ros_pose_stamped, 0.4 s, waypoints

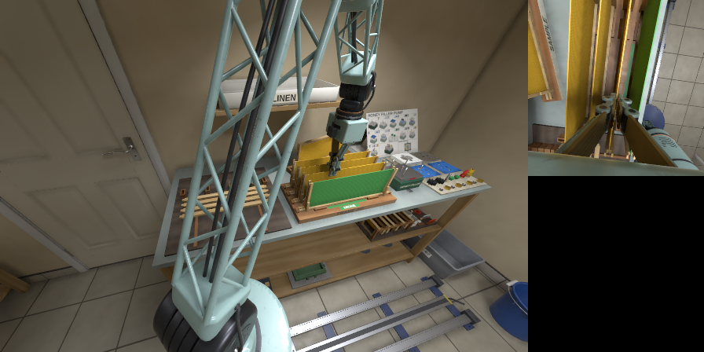R -503 -398 181, 0 0 -100, 2 100 0, 2. Base. Head -106 37. Camera -44 126 629, -22 -77 -60, -96 27 0
pose: {position: {x: -0.5027, y: -0.3982, z: 0.1814}, orientation: {x: -0.011, y: -1.000, z: 0.002, w: 0.001}}
gripper: {position: 0.0015}
base: {forward: 0.0000, left: 0.0000, turn_left: 0.000}
head: {pan: -1.846, tilt: 0.647}

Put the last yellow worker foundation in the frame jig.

pose: {position: {x: -0.5027, y: -0.3982, z: 0.1804}, orientation: {x: -0.011, y: -1.000, z: 0.002, w: 0.001}}
gripper: {position: 0.0165}
base: {forward: -0.0002, left: 0.0001, turn_left: 0.000}
